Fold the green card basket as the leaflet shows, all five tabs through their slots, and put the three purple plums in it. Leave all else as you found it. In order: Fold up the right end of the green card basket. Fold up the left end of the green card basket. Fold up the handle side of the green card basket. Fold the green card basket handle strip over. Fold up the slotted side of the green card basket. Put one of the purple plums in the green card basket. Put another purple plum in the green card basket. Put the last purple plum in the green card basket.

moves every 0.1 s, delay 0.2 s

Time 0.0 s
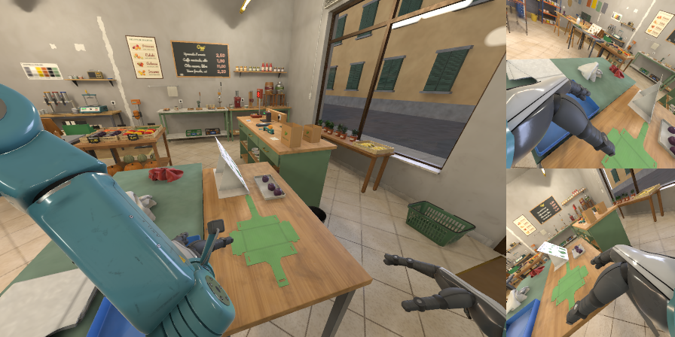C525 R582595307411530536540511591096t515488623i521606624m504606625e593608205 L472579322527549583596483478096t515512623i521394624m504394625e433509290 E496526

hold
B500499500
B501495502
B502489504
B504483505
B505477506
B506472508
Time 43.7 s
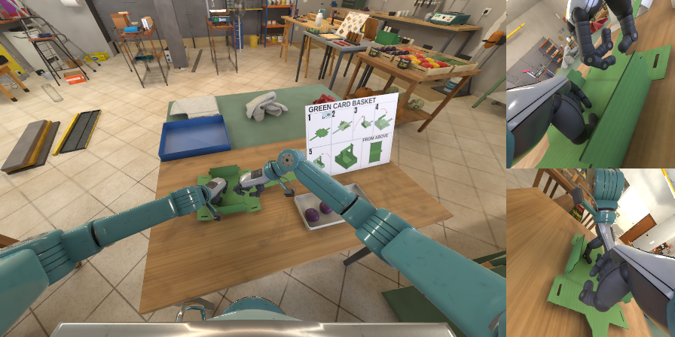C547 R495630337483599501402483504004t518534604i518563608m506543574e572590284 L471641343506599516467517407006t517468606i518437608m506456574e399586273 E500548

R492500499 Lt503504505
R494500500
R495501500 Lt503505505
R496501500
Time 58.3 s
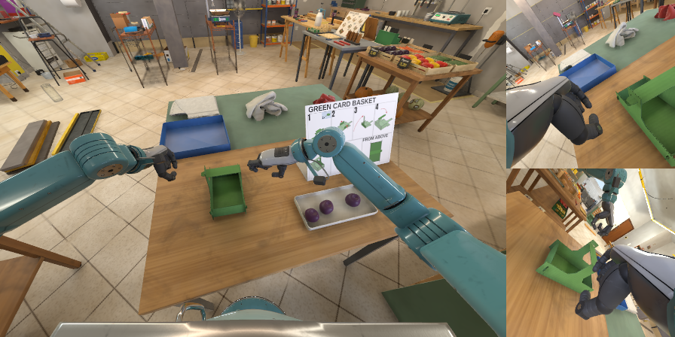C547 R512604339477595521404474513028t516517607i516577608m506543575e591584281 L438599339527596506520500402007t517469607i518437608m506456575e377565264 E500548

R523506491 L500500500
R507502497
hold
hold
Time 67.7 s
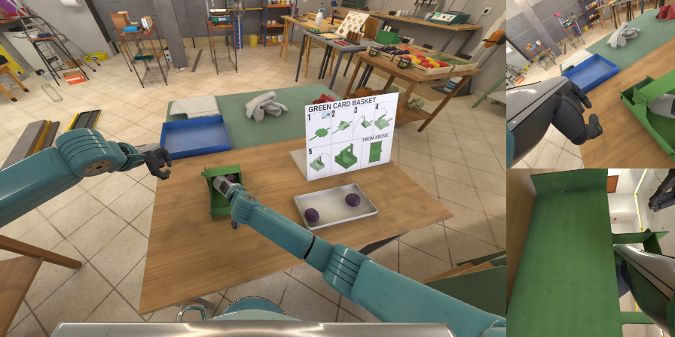C547 R477633354513568572414471543054t515512624i521581625m504581626e552602269 L436597338527596506520500402007t517469607i518437608m506456575e375562262 E500548

R505485476
R506481468
R506478465
R507476465
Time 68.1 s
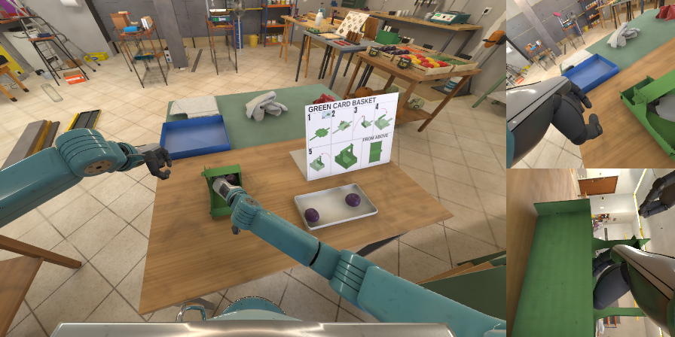C547 R478628347513568572414471543054t515512624i521581625m504581626e555603267 L436597338527596506520500402007t517469607i518437608m506456575e375562262 E500548

R507470468
R509465472t500499500i500502500m500502499
R524475483499503500500t500493500i500507500m500507499
R541489494498506500500i500507500m500507500e528501494
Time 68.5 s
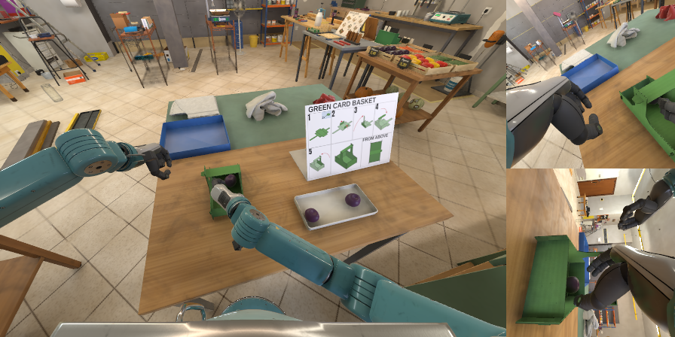C547 R481617333512568572414471542054t515512624i521581625m504581626e560607261 L436597338527596506520500402007t517469607i518437608m506456575e375562262 E500548

R551497500497507501500t500495500e536499493
R552497502497507501500e537497491
R552499501497507501500e536496489
R551500501497507501500e536494489
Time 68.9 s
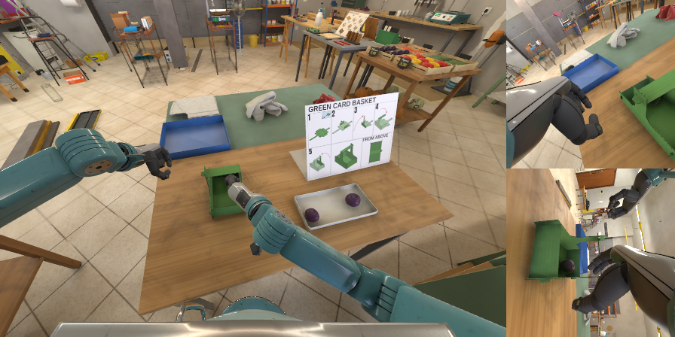C547 R498612330517570569418471549068t515506624i521588625m504588625e571607258 L436597338527596506520500402007t517469607i518437608m506456575e375562261 E500548

R552500501497507501500
R552500501497508501500
R551501501497508501500
R551502501497507500500
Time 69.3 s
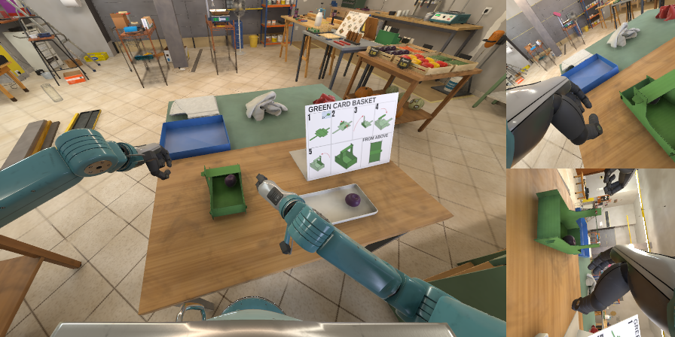C547 R520612330522574564424472558068t515505624i521588625m504588626e586605253 L436597338527596506520500402007t517469607i518437608m506456575e375562261 E500548

R551504501497507500500
R551505501497507501500
R551506501497507501500
R551506500496507501500e535472485
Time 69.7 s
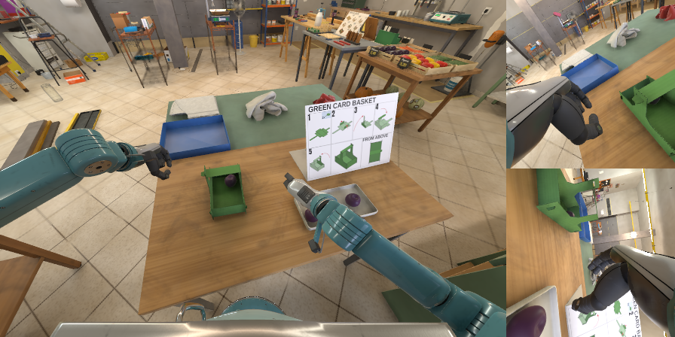C547 R542613330527577558431474567068t515505624i521588625m504588626e601599246 L436597338527596506520500402007t517469607i518437608m506456575e375562261 E500548

R551507500496507501500
R552507501497507501500 L500500500
R552508501497507501500
R551509501497507501500
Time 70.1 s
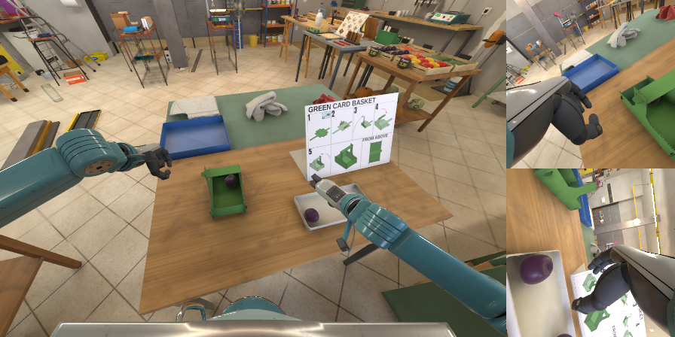C547 R563616330531580551438476575068t515505624i521588625m504588626e616588239 L436597338527596506520500402007t517469607i518437608m506456575e375562262 E500548

R551509501497507501500
R547509501497506501500
R530505500498504500500
R511502500
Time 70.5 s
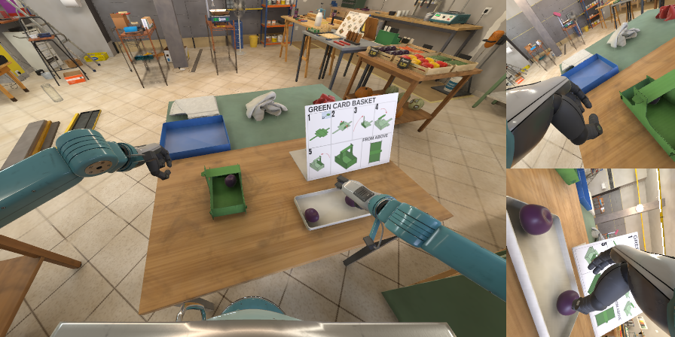C547 R585620330534583545446478581068t515505624i521588625m504588626e625576233 L436597338527596506520500402007t517469607i518437608m506456575e375562262 E500548

hold
hold
hold
R503511502
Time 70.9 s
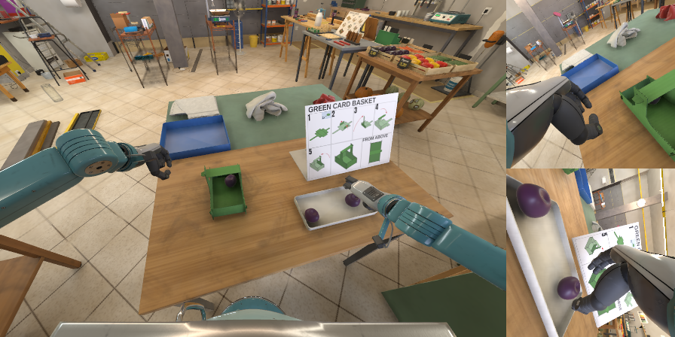C547 R590621330535583543448479583068t515505624i521588625m504588626e628571232 L436597338527596506520500402007t517469607i518437608m506456575e375562262 E500548

R505520505
R505521506
R503517505
R502515503
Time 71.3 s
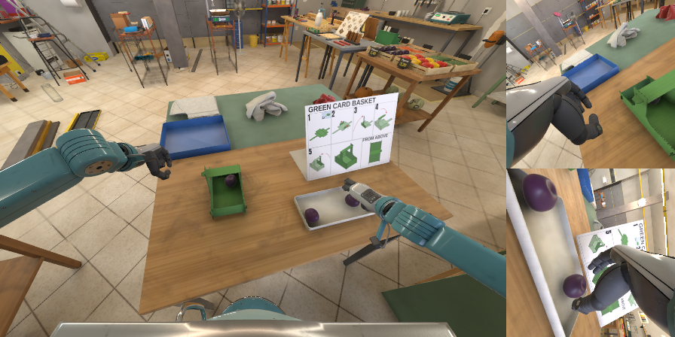C547 R591626331536583543448480583068t515505624i521588625m504588626e626574231 L436597338527596506520500402007t517469607i518437608m506456575e375562262 E500548

R502513503
R502508502
hold
hold
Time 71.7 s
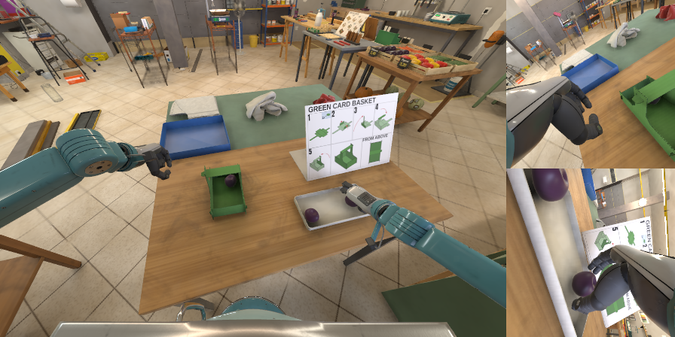C547 R592632332536583543448479583068t515505624i521588625m504588626e624578232 L436597338527596506520500402007t517469607i518437608m506456575e375562262 E500548

Rt500503500i500497500m500497500
Rt500509500i500492500m500492500
Rt500512500i500488500m500488500
Rt500511500i500488500m500488500
Rt500510500i500488500m500488500
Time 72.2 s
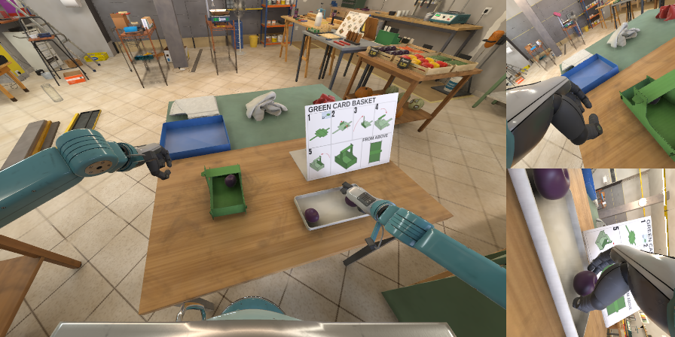C547 R592632332536583543448479583058t515511625i521583625m504583626e624578232 L436597338527596506520500402007t517469607i518437608m506456575e375562262 E500548

Rt500510500i500490500
Rt500497500i500501500m500494500
R500501500t501502499i500497499m500499499
Rt501507499i500495499m500499499
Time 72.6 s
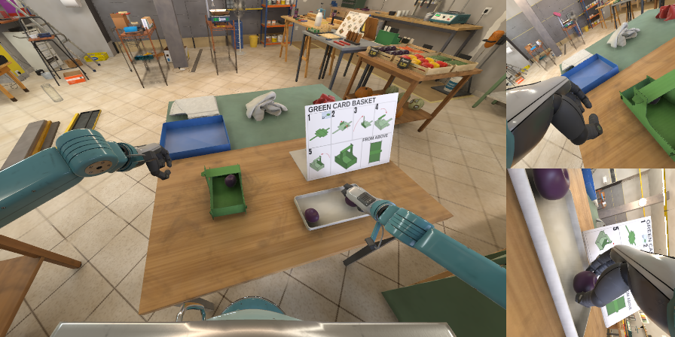C547 R592632333536583543448479583040t515518625i521574626m504571626e624578232 L436597338527596506520500402007t517469607i518437608m506456575e375562262 E500548

Rt501511498i500493499
R500498499t501508499i500495499
R497487497t501509499i500494499m500497499
R494475495i500493499
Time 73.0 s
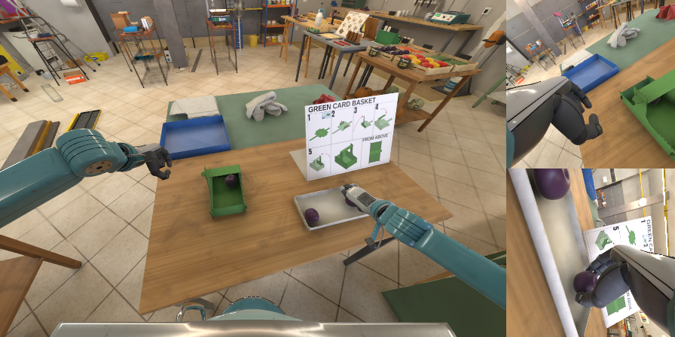C547 R592632332536583543448479583039t515518624i521573626m504571625e624578232 L436597338527596506520500402007t517469607i518437608m506456575e375562262 E500548

R486471495500499500500
R476474495500497500500i499493499
R462480497499494500500t501510498i499492498
R452486499499493500500t501511498m500497499
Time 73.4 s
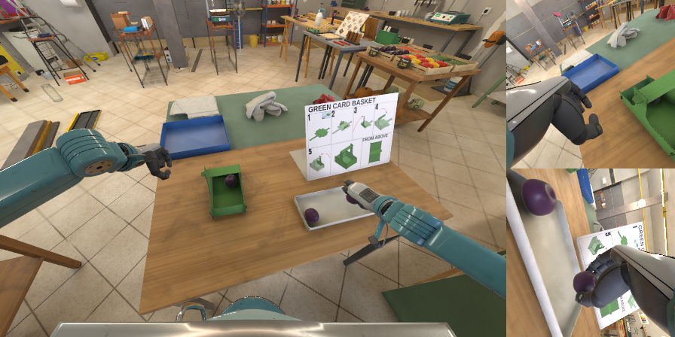C547 R588623331535583543447479582038t515518624i522573626m504570625e626575232 L436597338527596506520500402007t517469607i518437608m506456575e375562262 E500548

R447489500499492500500
R445490499499492500500
R445490499498491501500
R445491500498491501500
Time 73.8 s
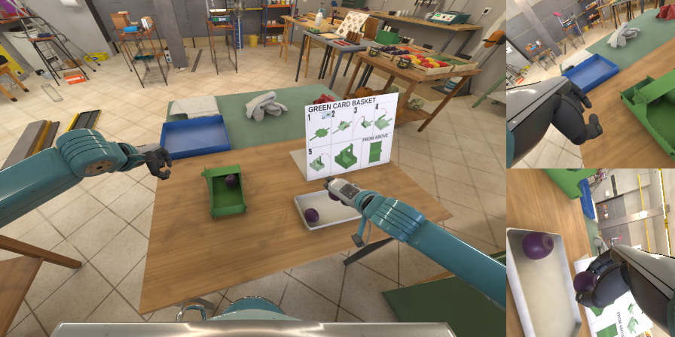C547 R568617330531584546439481577037t515519624i521572625m504570625e621581238 L436597338527596506520500402007t517469607i518437608m506456575e375562262 E500548

R446492500499492500500e470522529
R445493499499492500500
R445494499499492501500
R445495499499492501500
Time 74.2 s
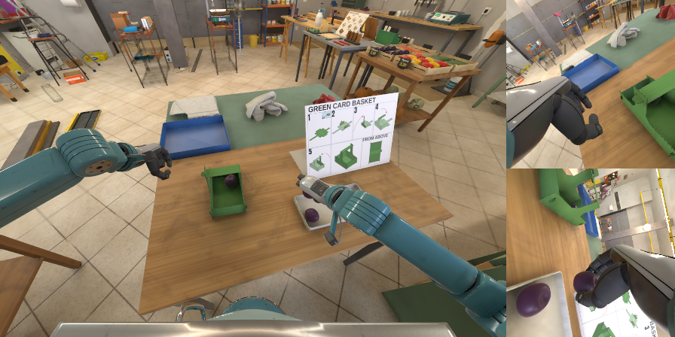C547 R545613330525585547430482569037t515519624i521572625m504570625e610591249 L436597338527596506520500402007t517469607i518437608m506456575e375562262 E500548

R446496499499492500500
R445497500499491500500
R445498500498491501500
R445498499498491501500
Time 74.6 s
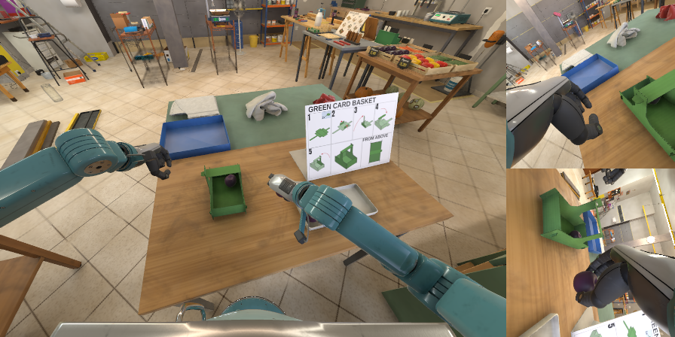C547 R522612330519585548423483561037t515519624i521572625m504570625e594598260 L436597338527596506520500402007t517469607i518437608m506456575e375562262 E500548

R445499499499492500500
R445500499499492500500
R445501499499492501500
R449501499499492501500
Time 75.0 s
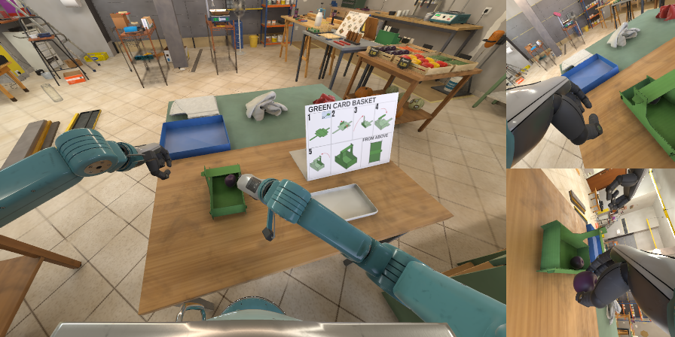C547 R498611330514586548416484552037t515519624i521572625m504570625e576601269 L436597338527596506520500402007t517469607i518437608m506456575e375562262 E500548

R468500500
R488500500500498501500
R499500500500499501500
hold
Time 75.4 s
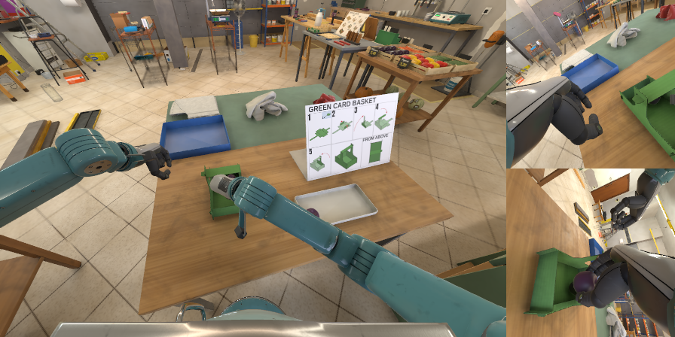C547 R481612330509587548412485545037t515519624i521572625m504570625e562599274 L436597338527596506520500402007t517469607i518437608m506456575e375562262 E500548

hold
R500514503
R499528508
R498533514t500511499m500498500
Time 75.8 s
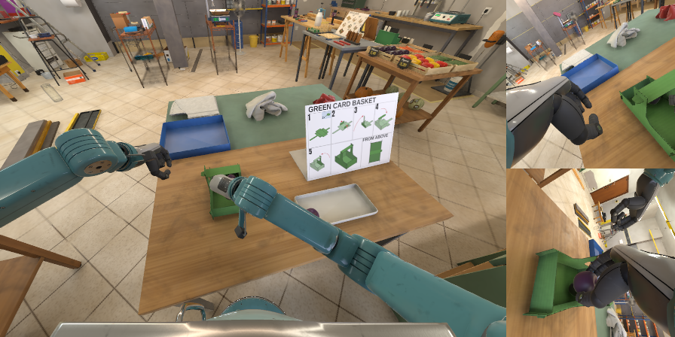C547 R481612330508587548412484544037t515519624i521572625m504570625e562599274 L436597338527596506520500402007t517469607i518437608m506456575e375562262 E500548

R496530518
R496527520
R496524520
R497519516
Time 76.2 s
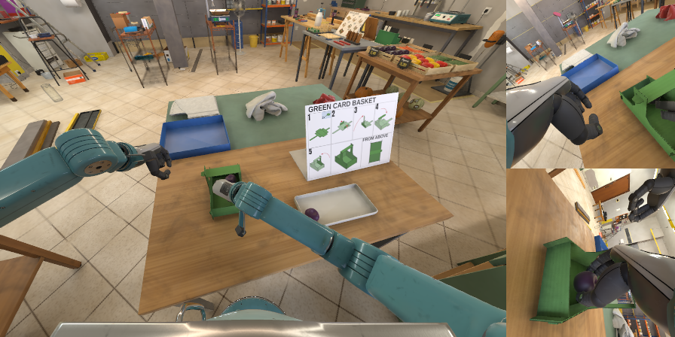C547 R480625336508587548412484544037t514519625i521572625m504570625e561601272 L436597338527596506520500402007t517469607i518437608m506456575e375562262 E500548

R498513511500500500500t501508498i500494499
R499506505t500503500i500498500m500499500
Rt500499500i500501500m500501500
Rt500499500i500501500m500502500
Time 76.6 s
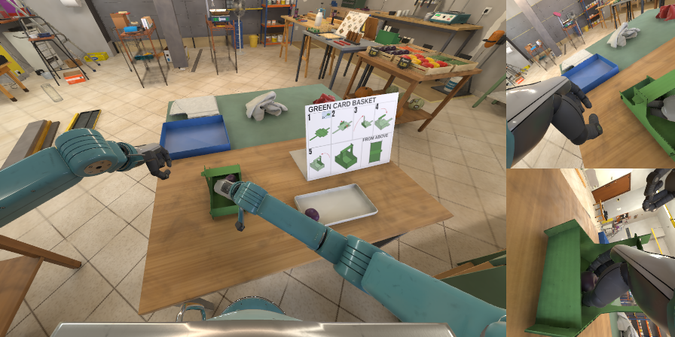C547 R479632342509587548412484544038t514519624i521572625m504570625e559600273 L436597338527596506520500402007t517469607i518437608m506456575e375562262 E500548

Rt500499500i500502500m500502500
Rt500498500i500502500m500503500
Rt500495500i500506500m500507500
Rt501494500i500507500m500509500
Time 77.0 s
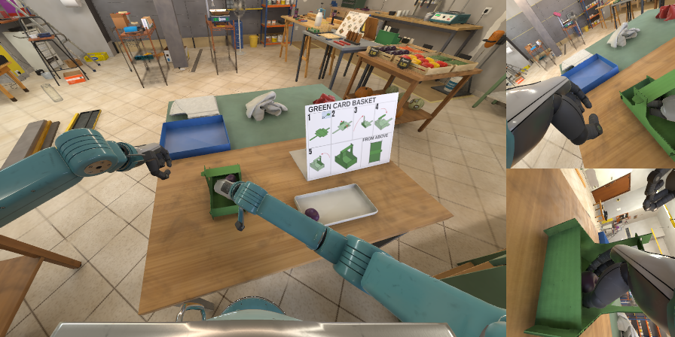C547 R479632342508587548412484544042t514516625i521575625m504572625e559600273 L436597338527596506520500402007t517469607i518437608m506456575e375562262 E500548

Rt501496500i500505500
Rt501499500
Rt500501500
Rt500501500
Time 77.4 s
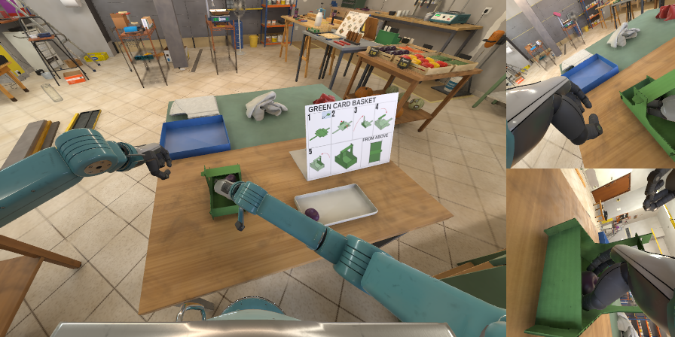C547 R479633342508587548412484544055t515511625i521581625m504581626e559600273 L436597338527596506520500402007t517469607i518437608m506456575e375562262 E500548

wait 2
R501493495e504499501
R502485488e507500500
R504475480
R505468475
R505460477
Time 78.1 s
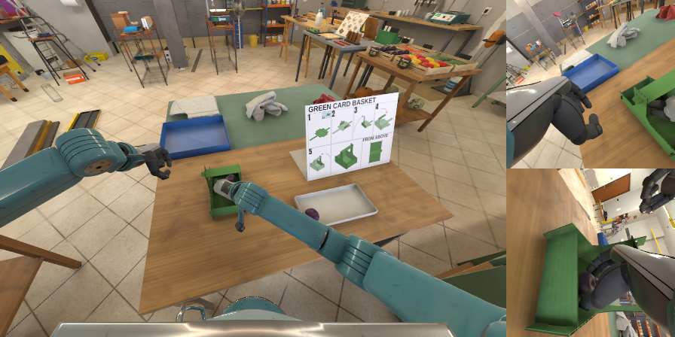C547 R479629340508587548412484544054t515512625i521581625m504581625e560600274 L436597338527596506520500402007t517469607i518437608m506456575e375562261 E500548

R507459482t500497500i500503500m500503500
R522472487499498500500t500493500i500507500m500507500
R539489489497495501500
R549500490497494502500
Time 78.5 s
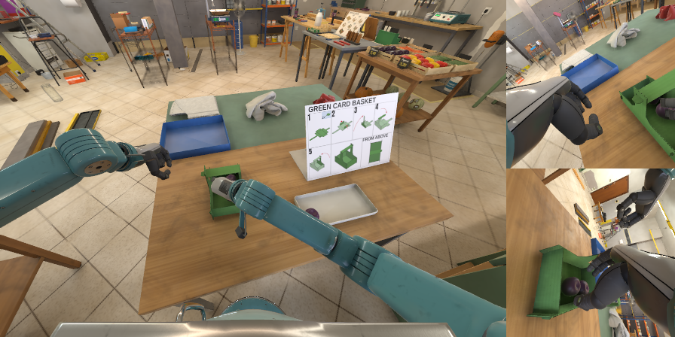C547 R481614331508587548412484544055t515512625i521582625m504582625e563600273 L436597338527596506520500402007t517469607i518437608m506456575e375562262 E500548

R551502491497493502500
R550503491497493502500
R550503491496494502500
R550504490496494502500
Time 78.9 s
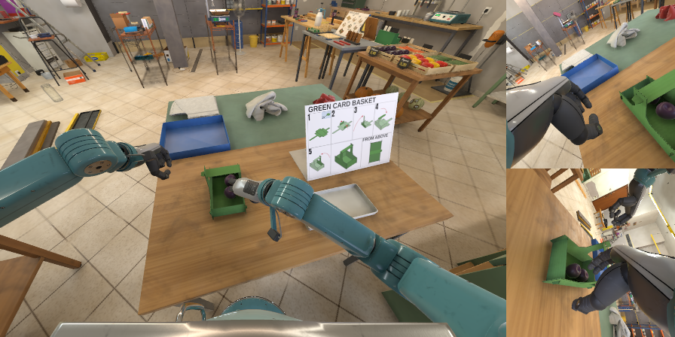C547 R499612326502589546409483537068t515505625i521588625m504588625e582598269 L436597338527596506520500402007t517469607i518437608m506456575e375562261 E500548

R550505491497494501500
R550507491497494501500
R549508491497494502500
R549510491497493502500
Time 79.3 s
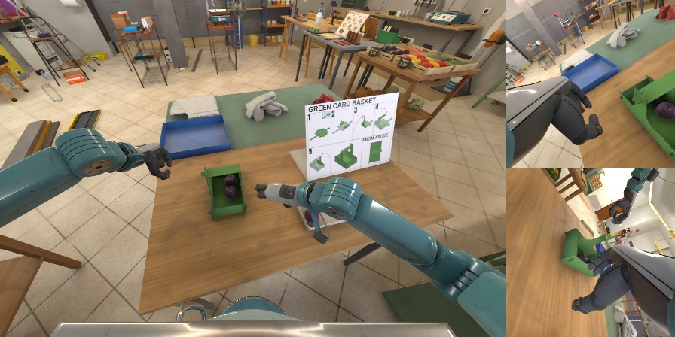C547 R520614322496591542406482529068t515505625i521588625m504588625e605590261 L436597338527596506520500402007t517469607i518437608m506456575e375562261 E500548

R549511491496493502500
R548511491496494502500
R545510491497495502500
R529507494
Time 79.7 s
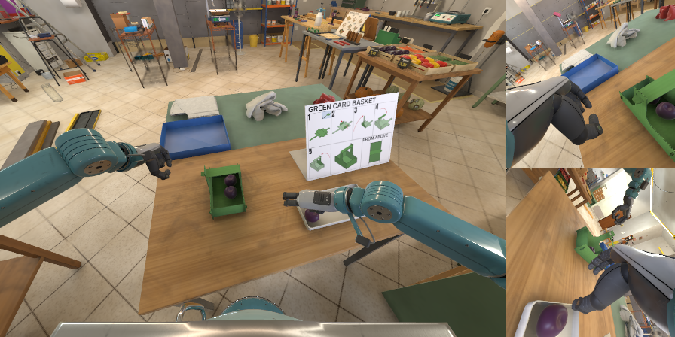C547 R540617317489592537404481521068t515505625i521588625m504588625e623574251 L436597338527596506520500402007t517469607i518437608m506456575e375562262 E500548

hold
hold
R499500500
hold
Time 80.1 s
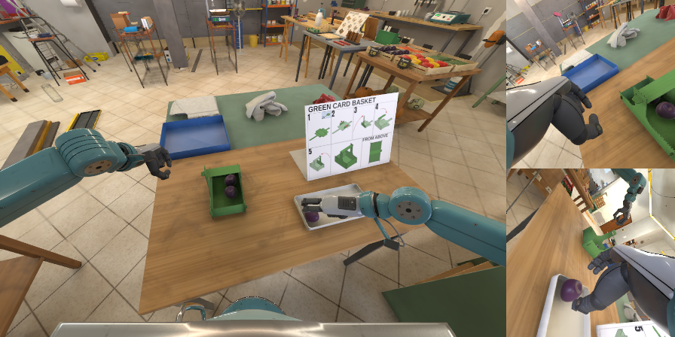C547 R552620315486593534404479517068t515505625i521588625m504588625e629564245 L436597338527596506520500402007t517469607i518437608m506456575e375562262 E500548

hold
R500510503
R501520506
R501522506
R500518504
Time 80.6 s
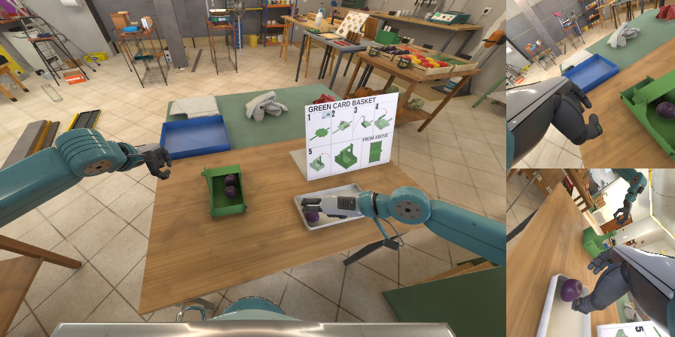C547 R552621315486593534404479517068t515505625i521588625m504588625e629565246 L436597338527596506520500402007t517469607i518437608m506456575e375562262 E500548

R499516502
R499514502
R500508501
R500503501
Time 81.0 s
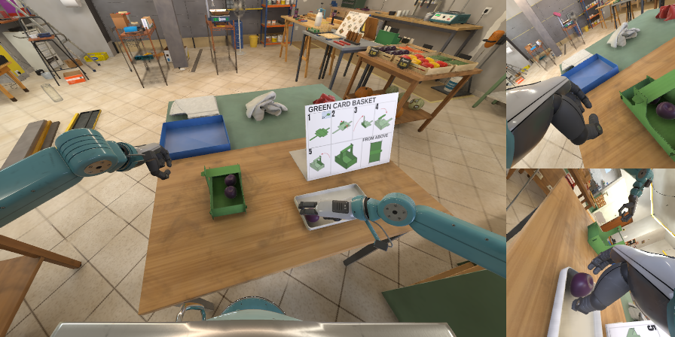C547 R552630317486593534404479517068t515505625i521588625m504588625e626570246 L436597338527596506520500402007t517469607i518437608m506456575e375562262 E500548

hold
R500500500t500502500i500497500m500497500
Rt500508500i500492500m500492500
Rt500511500i500488500m500488500
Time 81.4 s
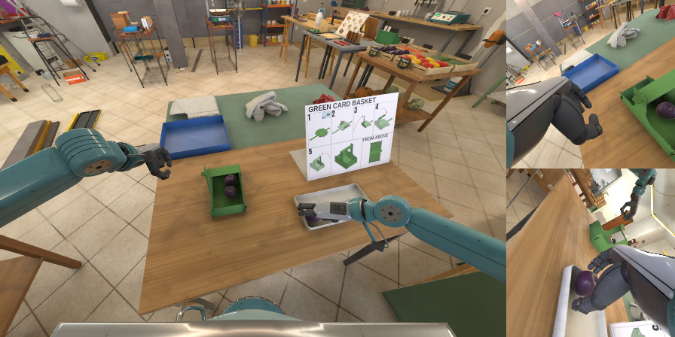C547 R552632318486593534404479517068t515505625i521588625m504588625e626572247 L436597338527596506520500402007t517469607i518437608m506456575e375562262 E500548

Rt500511500i500488500m500488500
Rt500510500i500488500m500488500
Rt500510500i500493500m500489500
Rt500501499i500499499m500500499
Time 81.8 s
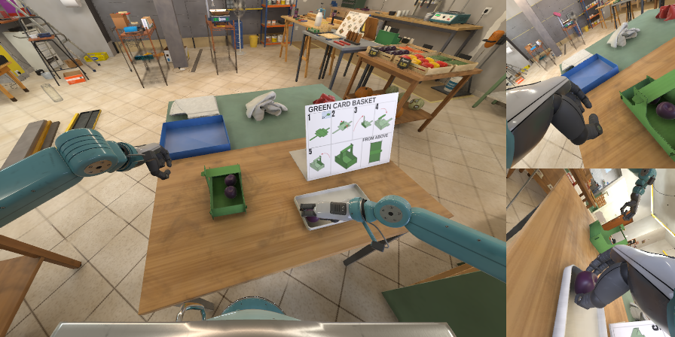C547 R552632317486593534404479517047t515515625i521577625m504577626e626572247 L436597338527596506520500402007t517469607i518437608m506456575e375562262 E500548

Rt501506499i499498499m500500499
Rt501510498i499496499m500499498
hold
R500498500t500511499i500492499m500494499
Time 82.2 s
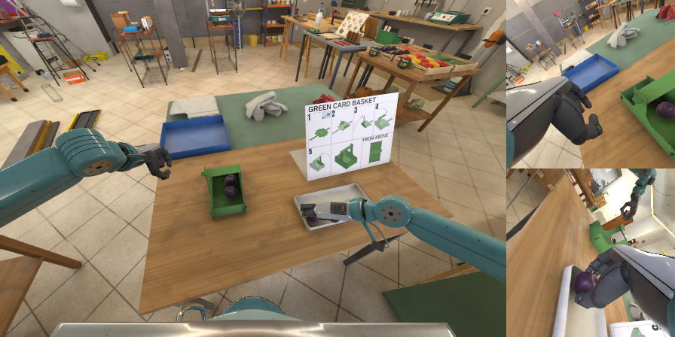C547 R552632317486593534404479517043t515516625i521574625m504575626e626572246 L436597338527596506520500402007t517469607i518437608m506456575e375562262 E500548

R500486498
R499473497
R491470498498499500500t500511498
R480473501496498499500
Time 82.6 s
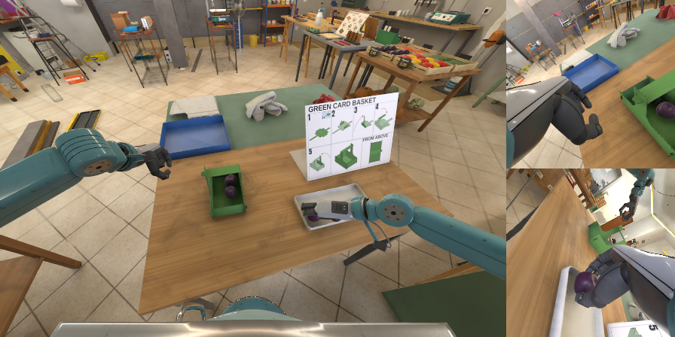C547 R552628317486593534404479517041t515517625i521572625m504573626e626570246 L436597338527596506520500402007t517469607i518437608m506456575e375562261 E500548

R465479506494498498500
R453484509492498498500
R446487511491498498500
R445488511491497498500
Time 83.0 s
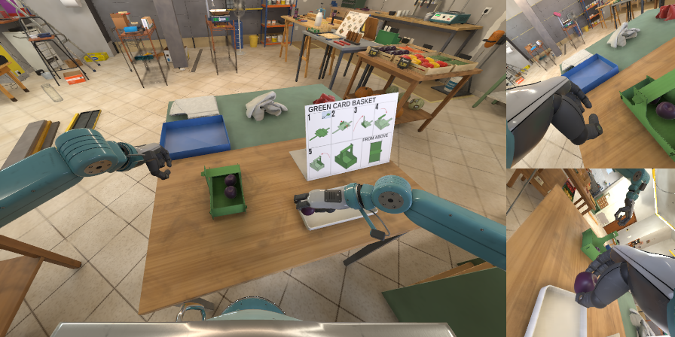C547 R542618318487595528403482516040t515517624i521572625m504573626e624571252 L436597338527596506520500402007t517469607i518437608m506456575e375562262 E500548

R445490511491497497500
R445491511492497497500
R445492511492498498500
R445494511491498498500
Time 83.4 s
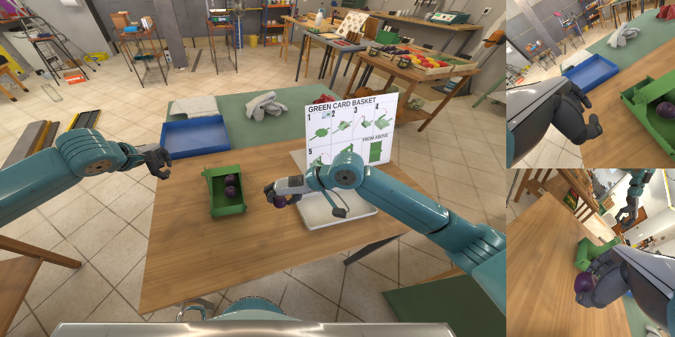C547 R519614322490598514402488514040t515517624i521572625m504573626e607581271 L436597338527596506520500402007t517469607i518437608m506456575e375562262 E500548

R444495511491497498500
R444496511492497498500
R444498512492498498500
R448499510492498498500
